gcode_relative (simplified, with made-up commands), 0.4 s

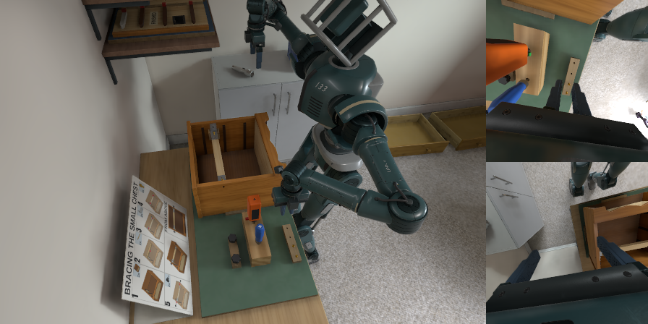R 275 -274 1217, -1 0 -100, 0 100 0, 110. L 284 330 970, 0 -1 -100, -100 0 0, 20. Base. Camera 533 853 1850, -12 -66 -75, -98 18 0

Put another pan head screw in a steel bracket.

T2 G91 G1 X-19.6 Y52.7 Z-71.2 A0.3 B-0.5 C-0.1 S20.2
